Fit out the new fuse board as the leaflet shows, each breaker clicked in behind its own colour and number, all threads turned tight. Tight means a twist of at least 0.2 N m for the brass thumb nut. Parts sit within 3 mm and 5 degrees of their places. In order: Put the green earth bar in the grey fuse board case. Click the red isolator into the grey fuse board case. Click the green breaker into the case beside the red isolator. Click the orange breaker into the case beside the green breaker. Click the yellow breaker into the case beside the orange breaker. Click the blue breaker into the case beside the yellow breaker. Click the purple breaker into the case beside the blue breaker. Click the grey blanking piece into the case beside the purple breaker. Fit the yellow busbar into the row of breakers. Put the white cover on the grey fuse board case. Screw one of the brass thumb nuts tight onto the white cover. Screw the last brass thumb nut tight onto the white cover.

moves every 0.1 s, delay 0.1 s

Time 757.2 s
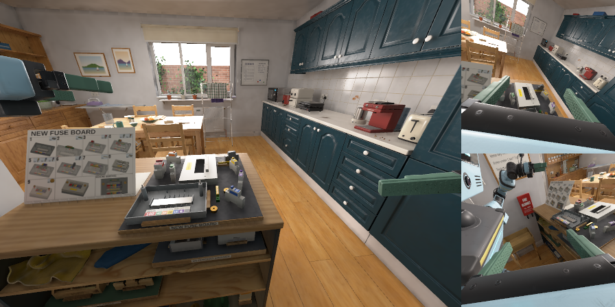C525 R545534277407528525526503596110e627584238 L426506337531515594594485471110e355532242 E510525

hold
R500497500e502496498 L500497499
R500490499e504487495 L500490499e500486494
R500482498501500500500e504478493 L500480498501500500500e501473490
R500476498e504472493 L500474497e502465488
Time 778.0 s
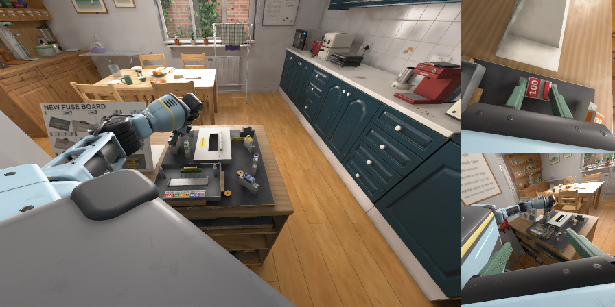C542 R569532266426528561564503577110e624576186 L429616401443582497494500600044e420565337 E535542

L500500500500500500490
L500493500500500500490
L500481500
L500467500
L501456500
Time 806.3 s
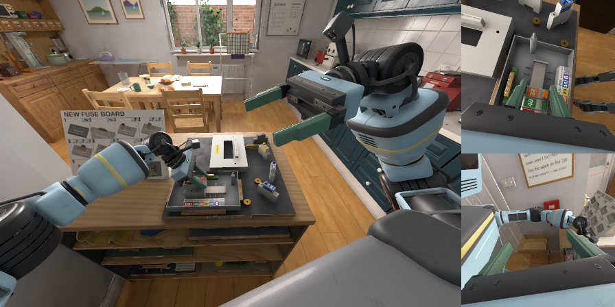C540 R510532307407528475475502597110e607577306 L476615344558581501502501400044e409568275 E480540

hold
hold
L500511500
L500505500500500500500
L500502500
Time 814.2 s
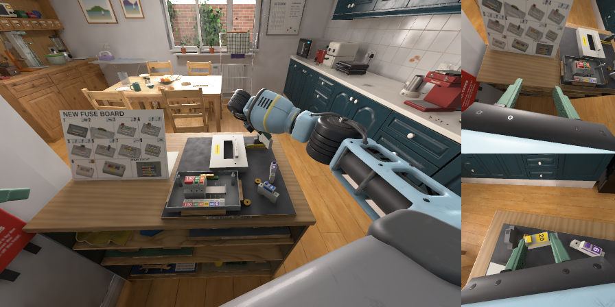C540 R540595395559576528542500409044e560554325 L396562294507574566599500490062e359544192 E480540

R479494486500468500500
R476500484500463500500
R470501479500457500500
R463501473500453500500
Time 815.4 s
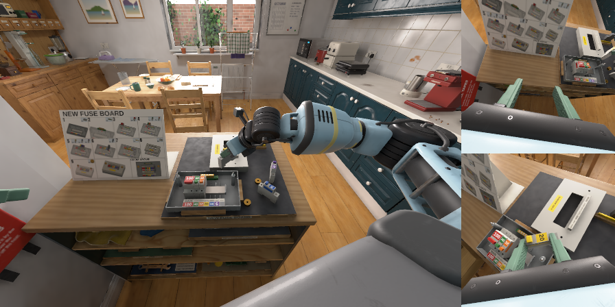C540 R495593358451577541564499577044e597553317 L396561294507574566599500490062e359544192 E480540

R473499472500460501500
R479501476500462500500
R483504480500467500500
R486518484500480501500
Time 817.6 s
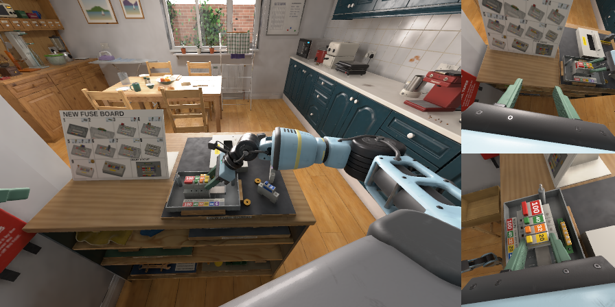C540 R478617344436577499499500600044e585565320 L396562294507574567599500490062e359544193 E480540

hold
hold
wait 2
R500510500500500499500
R500505500500500500500
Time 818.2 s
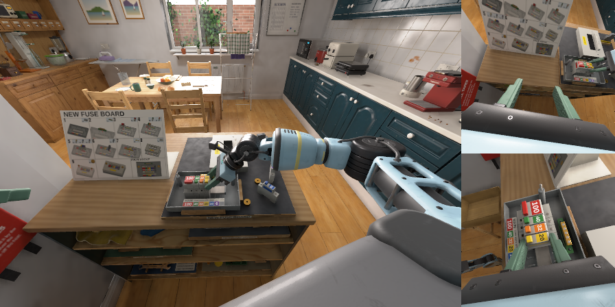C540 R478617344435576499499500600044e586565320 L396562294507574566599500490062e359545193 E480540

R500502500
R500499500
hold
hold
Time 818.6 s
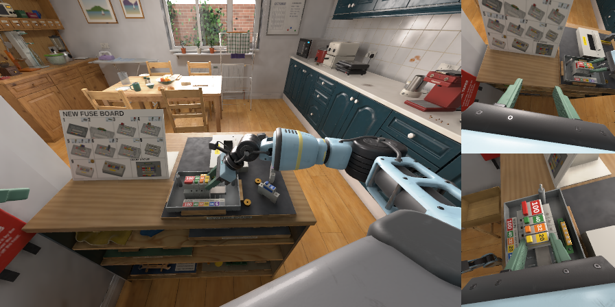C540 R479617344435576499499500600044e586565319 L396561294507574566599500490062e359544192 E480540

hold
hold
R500499500500500500518
hold
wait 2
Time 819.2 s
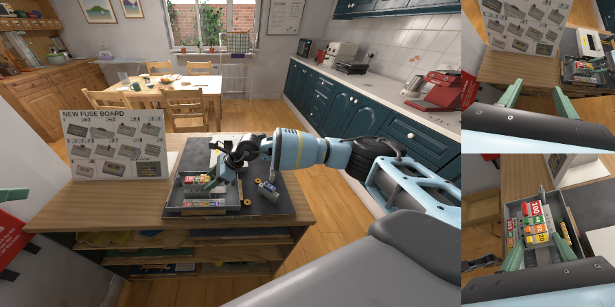C540 R478616344435576499499500600062e586565319 L396561294507574567599500490062e359544192 E480540

R500499500
R500488500
R502476500500501500500
R510469498500504500500
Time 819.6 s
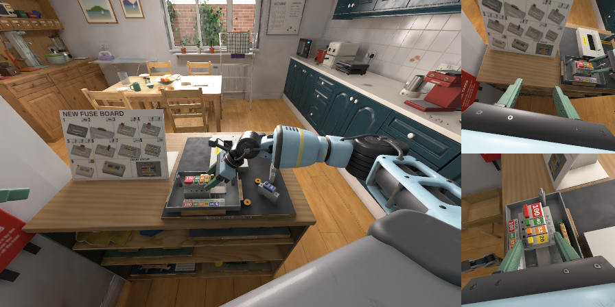C540 R478613344435576499499500600062e586564320 L396562294507574566599500490062e359544192 E480540

R517470497500508500500
R518481499500517499500
R516494501499526498500
R514500502499530499500
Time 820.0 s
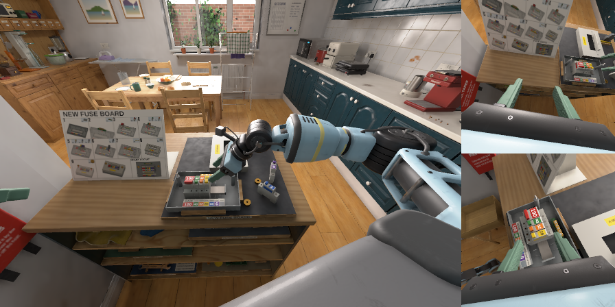C540 R485602343437577512519500598062e593557318 L396562294507574566599500490062e359544192 E480540

R519501501499533499500
R527502500499535499500
R532502499498538499500
R536502498498543499500
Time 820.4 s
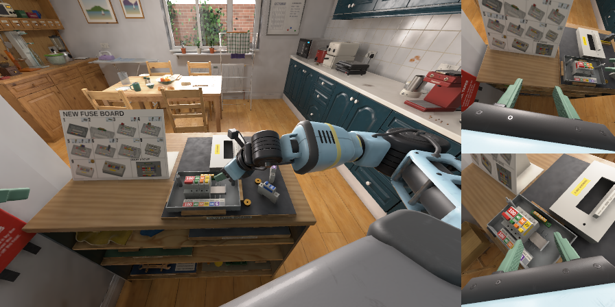C540 R495603343452578541565500576062e598557316 L396562294507574566599500490062e359544192 E480540

R540502497498547499500
R542502496498549499500e487503505
R543501494497549499500e484502507
R543501492497548499500e484500507
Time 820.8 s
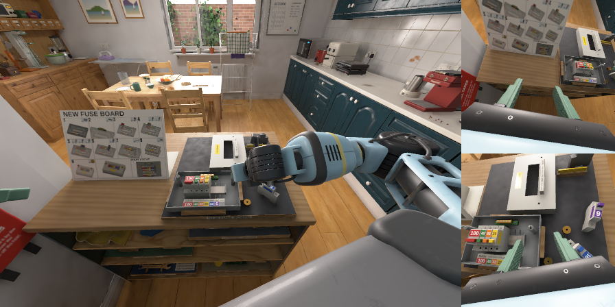C540 R513603342490579560599501516062e596560317 L396562294507574567599500490062e359545192 E480540

R542503491497548499500e486487507
R540501491498547500500e489473506
R535502491498541500500e493472504
R523506493498527500500e496481503
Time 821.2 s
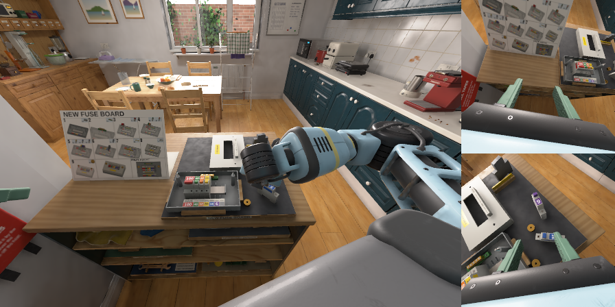C540 R531604338529581551586501449062e591555319 L396562294507574566599500490062e359544192 E480540

R512507496498515500500e497488502
R505506498e497493501
R501502499499502500500e498493500
hold
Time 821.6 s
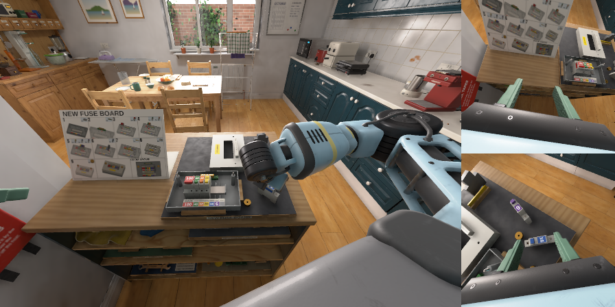C540 R536605336539582542574500433062e590548320 L396561294507574566599500490062e359544192 E480540

R500500500
hold
hold
R500510502500501499500e496499502
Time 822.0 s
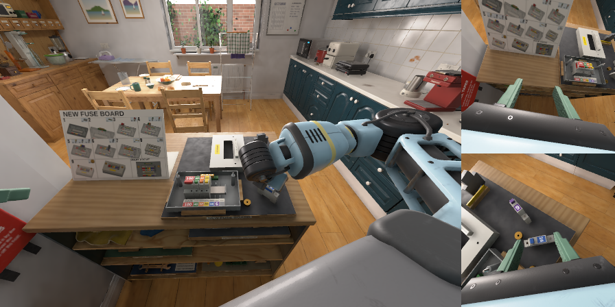C540 R536606336539582542574500432062e590548320 L396562294507574566599500490062e359544192 E480540

R500520504e493499502
R499522503e494503502
R499519501e496506501
R500517499
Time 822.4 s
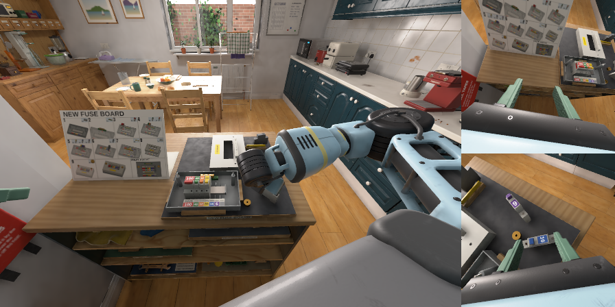C540 R535613337540582542573499432062e588548321 L396562294507574566599500490062e359544192 E480540

R500511500
R500507500
R500503500
hold
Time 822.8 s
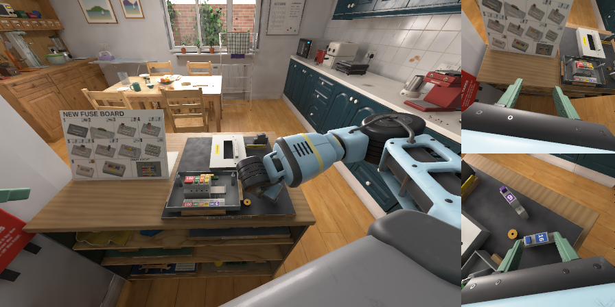C540 R535618337540582542573499432062e587551321 L396562294507574566599500490062e359544192 E480540

hold
R501500500500500500460
R501500500500500500460
R500500500500500500460
R500500500500500500460
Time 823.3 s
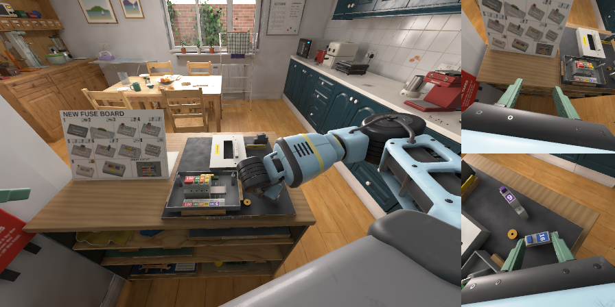C540 R536618337540582542573499432045e587551321 L396562294507574566599500490062e359544192 E480540

R500499500500500500490
R500489500500500500490
R500476501500500500490
R500462500e501468498
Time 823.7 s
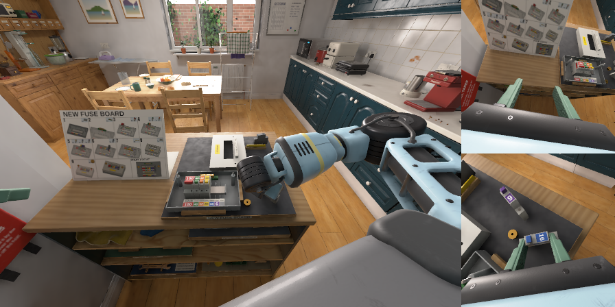C540 R536616337540582542573499432044e587550321 L396562294507574566599500490062e359544192 E480540

R499453500e499453497
R491456502500494500500e497459496
R483466504500485500500e497474496
R477479507500471500500e504485495
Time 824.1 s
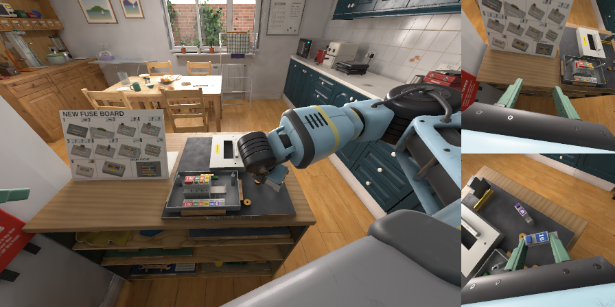C540 R535600337539582542574500432044e588534319 L396562294507575566599500490062e359545192 E480540

R473492507500459500500e513495494
R469499507501453500500e518508495
R464500507501451501500e520510494
R462501506500452501500e520506493
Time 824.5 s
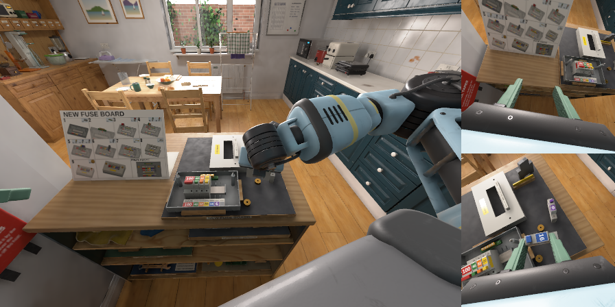C540 R522593341510582557599499485044e592532317 L396562294507574566599500490062e359545192 E480540

R463499505500452501500e516505493
R465502503500454500500e514505495
R468501502500456500500e508505497
R470498502501460501500e503502499
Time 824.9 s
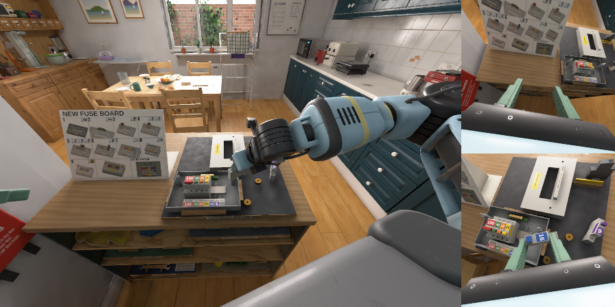C540 R508593342474582550589500546044e598534315 L396562294507575566599500490062e359544192 E480540

R475503501500465501500e498504502
R477500501500468501500e493503504
R480499500500468501500e491504505
R484501498500468500500e491510506
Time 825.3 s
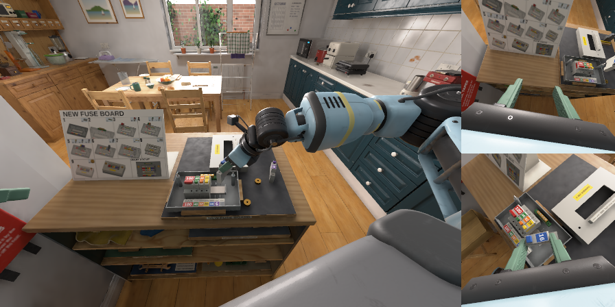C540 R494593343448582525543500590044e597535315 L396562294507574567599500490062e359544192 E480540

R486500498501469500500e489522508
R488511499501476500500e488528508
R488527501500488500500e487524507
R490529502e489515505
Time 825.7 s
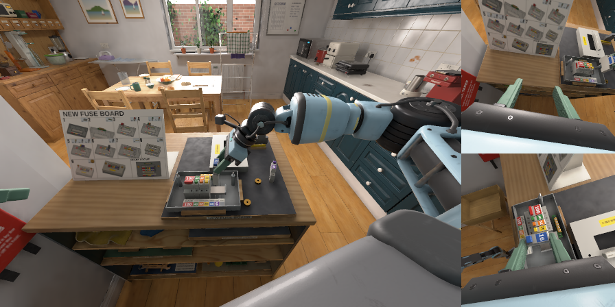C540 R488595342443582500501500600044e592543319 L396562294507574566599500490062e359544192 E480540

R496526500
R500515500
R501507500
hold
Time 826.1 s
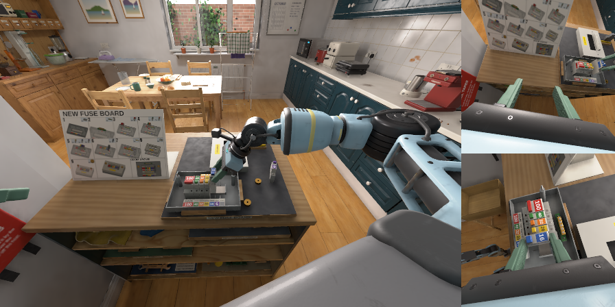C540 R486606343443582499498500600044e589548320 L396561294507574566599500490062e359544192 E480540

R500501500
hold
hold
R500501500
R496508501
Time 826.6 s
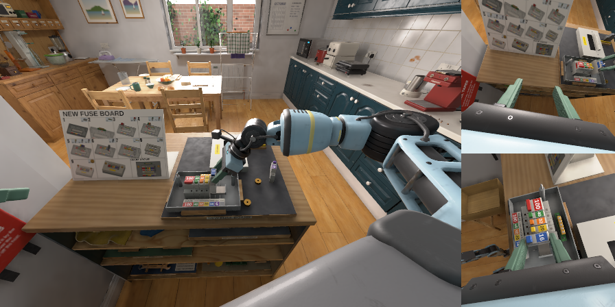C540 R486607343443582499498500600044e589549320 L396561294507574566599500490062e359544192 E480540

R493517503500500499500
R494520502
R497517501
R500516501
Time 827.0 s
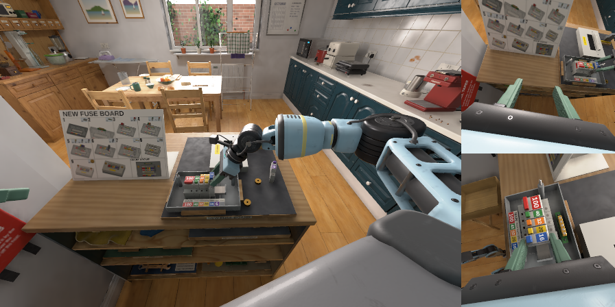C540 R484613344444583499498500600044e586551321 L396562294507574566599500490062e359544192 E480540

R500514500
R501514500
R501516500
R501517500
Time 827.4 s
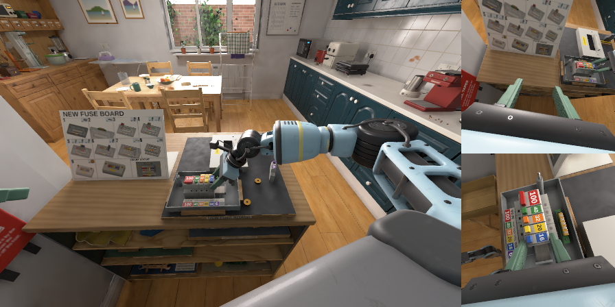C540 R483617344443582499498500600044e586554321 L396561294507574567599500490062e359544193 E480540

hold
hold
hold
hold
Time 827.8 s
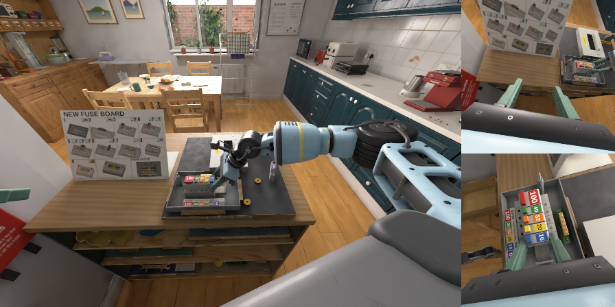C540 R483617344442582499498500600044e586555322 L396562294507574566599500490062e359545193 E480540

R500511500500500499500
R500505500500500500500
R500502500
R500499500
hold
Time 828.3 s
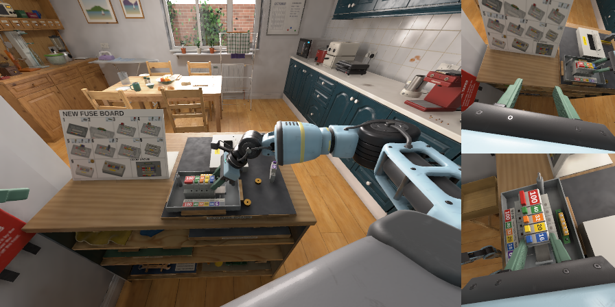C540 R484617344442582499498500600044e587554321 L396561294507574566599500490062e359544192 E480540

hold
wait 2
R500499500500500500518
hold
hold
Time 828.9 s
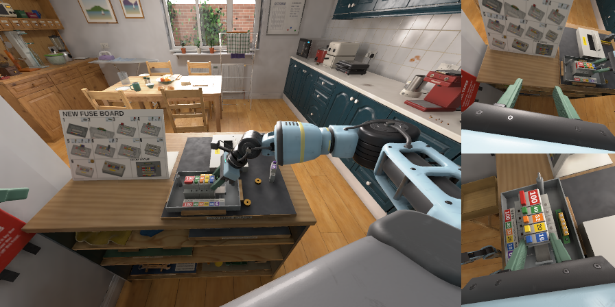C540 R483617344442581499498500600051e586554321 L396561294507574567599500490062e359544192 E480540

hold
R501499500
R501488500e501490500
R502476500500501500500
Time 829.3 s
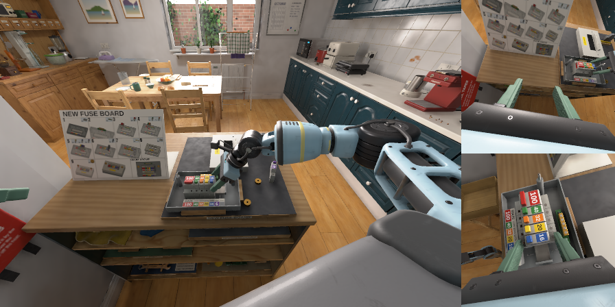C540 R484616344442582499498500600062e587554321 L396561294507574566599500490062e359544192 E480540

R509470503500504500500
R516471507500508499500
R515481509500517499500
R510494507499527499500
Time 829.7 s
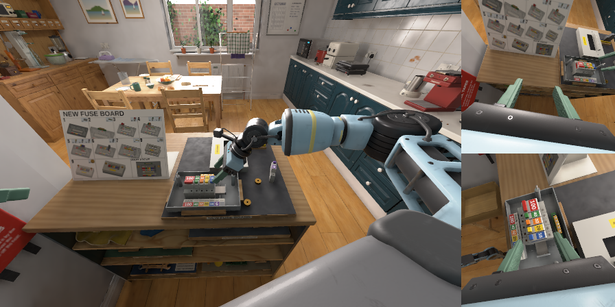C540 R487604345443582503505499600062e591547319 L396562294507574566599500490062e359544192 E480540

R509500507499531498500
R514500509499534498500
R520502511498537498500
R525502512498539499500
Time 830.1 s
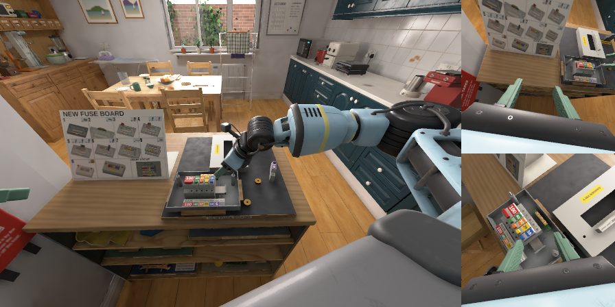C540 R493603349452583527548499588062e594543318 L396562294507574566599500490062e359544192 E480540

R529501513498544499500
R532501514497547499500
R532502513497548499500
R532502511497549499500e484498506
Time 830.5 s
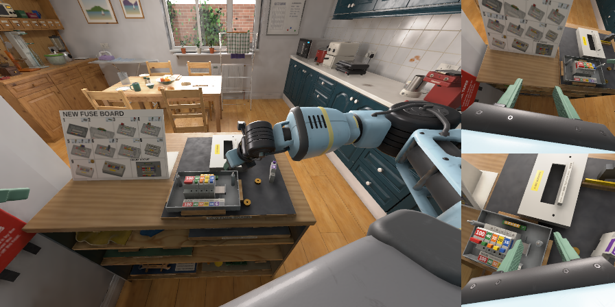C540 R505603355478585548591500541062e593544319 L396562294507574566599500490062e359544192 E480540

R532501509497549499500e483497506
R532501509497548500500e485500505
R532502508497548501500e487503504
R532501507497548501500e489504503
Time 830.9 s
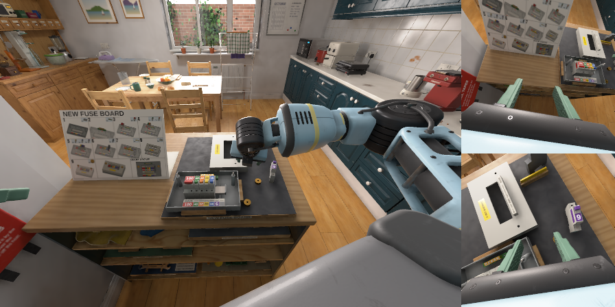C540 R520603359515587547595500469062e586544321 L396561294507574566599500490062e359544192 E480540

R530501506497548501500e490504503
R529501505498548502500e494505502
R528502504499548502500e496504501
R526500504499547502500e498498500
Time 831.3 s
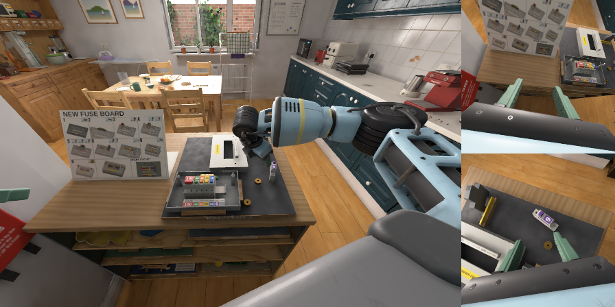C540 R532604361538589526558500418062e583546322 L396562294507574566599500490062e359545192 E480540

R524501504499545502500e498493500
R519503504500537502500e501496500
R512505503501524502500
R507507501500512501500
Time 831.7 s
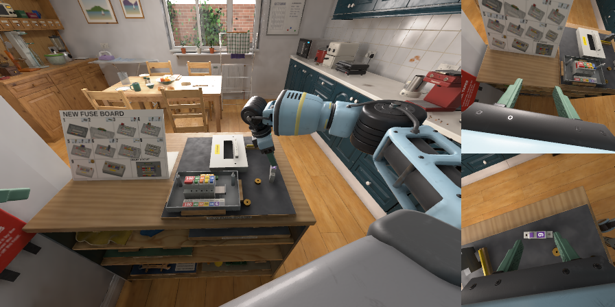C540 R543604363543590496492500400062e582544322 L396562294507574566599500490062e359545192 E480540

R503503501500504500500
R501502501500501500500
hold
hold
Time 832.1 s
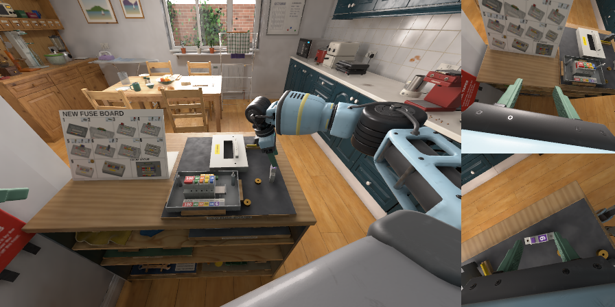C540 R546606363541591489475500403062e583545322 L396561294507574566599500490062e359544192 E480540

hold
R499510500500501499500
R498520500
R499522500
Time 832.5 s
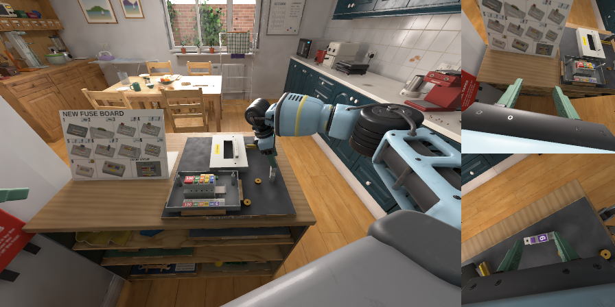C540 R545609364541590489474500404062e582546322 L396561294507574566599500490062e359544192 E480540

R500519500
R500515500
R500512499
R499507500
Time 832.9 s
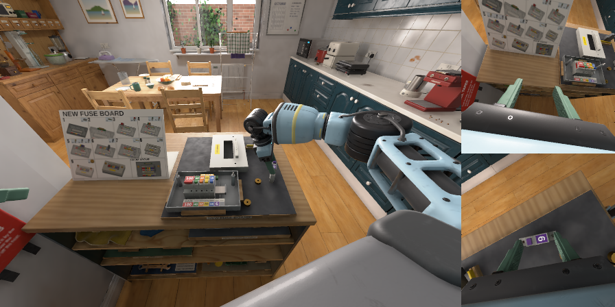C540 R545617363541590489474500404062e581550322 L396561294507574566599500490062e359544192 E480540

hold
R500500500
hold
hold
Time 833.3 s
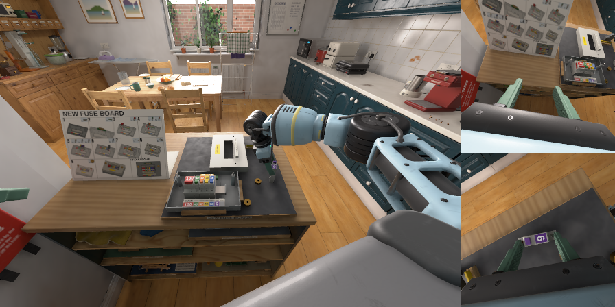C540 R545618363541590489474500404062e581551322 L396561294507574566599500490062e359544192 E480540

hold
R500500500500500500460
R500500500500500500460
R500500500500500500460
R500500500500500500490
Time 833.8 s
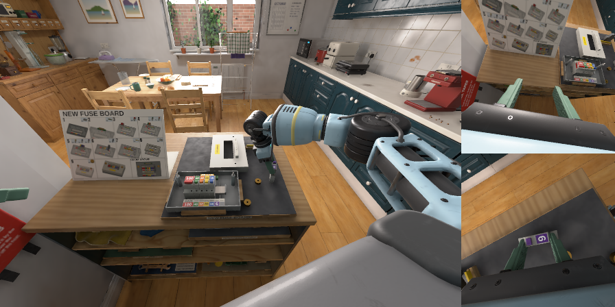C540 R545618363541590489474500404044e581551322 L396561294507574566599500490062e359544192 E480540

R500496500500500500490
R500485500500500500490
R500472500
R500459500e502477499
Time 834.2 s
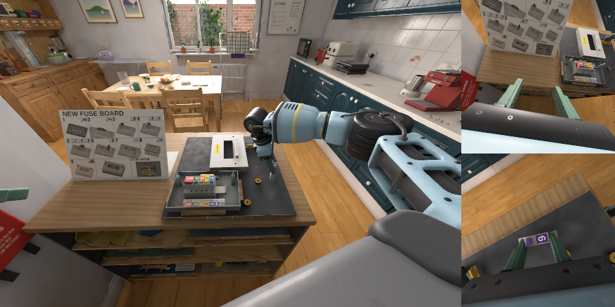C540 R545615363541590489474500403044e581550322 L396561294507574566599500490062e359544192 E480540

R498453499499498500500e499467498
R491458497500492500500e496464497
R485470495500483499500e493465496
R485484496500469499500e498475496
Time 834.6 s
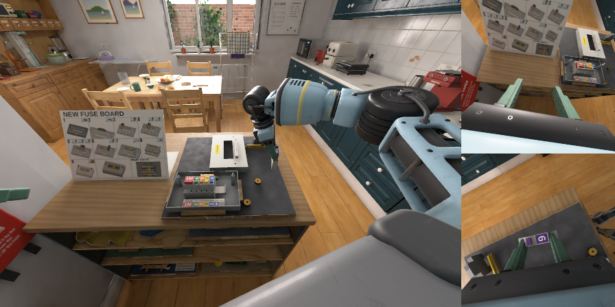C540 R542596363542591493483500402044e581537322 L396562294507574566599500490062e359544192 E480540

R485494498500457500500e505486496
R481500496500453500500e509493496
R476499495500452500500e509494496
R473500494500452500500e508497497
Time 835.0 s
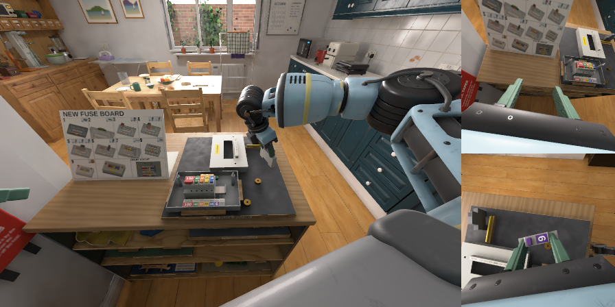C540 R534593361538590519545500411044e582530320 L396562294507574566599500490062e359544192 E480540

R473500493500452500500e512502497
R473501492500452500500
R472501492500452501500
R472500491500452501500
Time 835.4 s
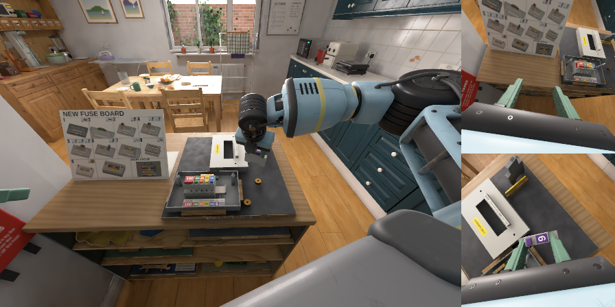C540 R524593359519590538590499456044e587530319 L396562294507574566599500490062e359544192 E480540

R472500489500453500500e512502496
R472500489500452500500e511502496
R472500488500452500500e510504497
R472500487500452500500e506506499
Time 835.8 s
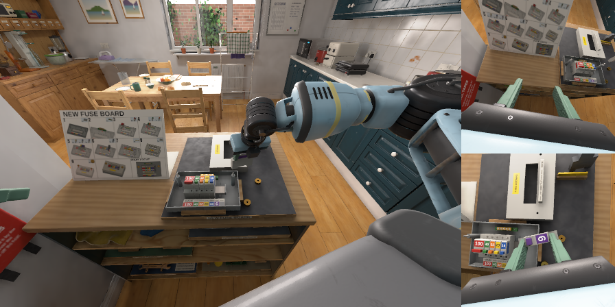C540 R510594354485591539593500536044e592531317 L396562294507574566599500490062e359544192 E480540

R473500486500453500500e502508501
R475500487500454500500e499507502
R477500487501455500500
R482500489501457501500
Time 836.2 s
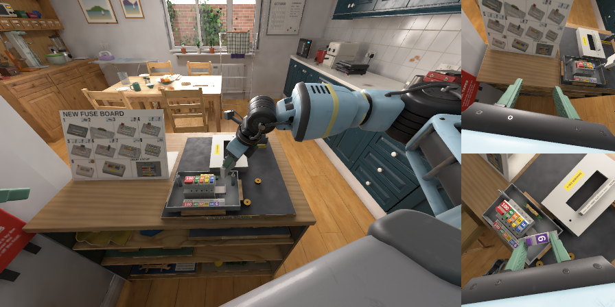C540 R499594348465591522554500584044e593534317 L396562294507574566599500490062e359544192 E480540

R488501491500459500500e492518506
R490511492500471500500e491521506
R489527493
R491530496501497500500
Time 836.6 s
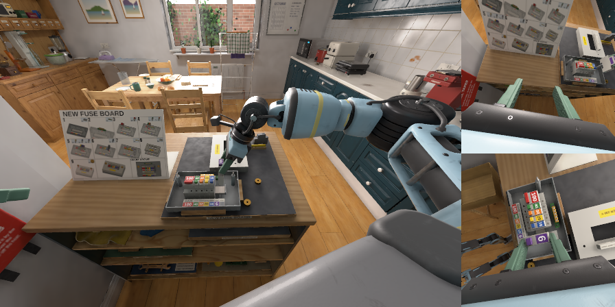C540 R492598344458591499499501600044e589541320 L396562294507574566599500490062e359544192 E480540

R496525498
R500514500
R501507501
hold
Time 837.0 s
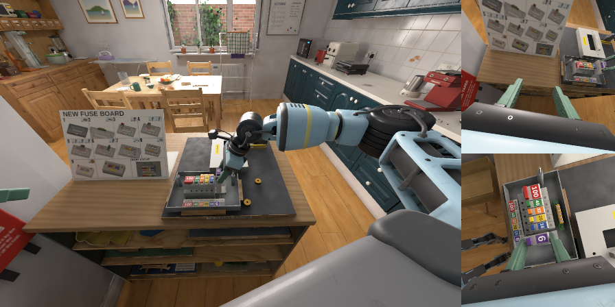C540 R490607343458591499498500600044e586546321 L396562294507574566599500490062e359544192 E480540

hold
hold
R496509501500501500500
R493518503
R494520503499501499500
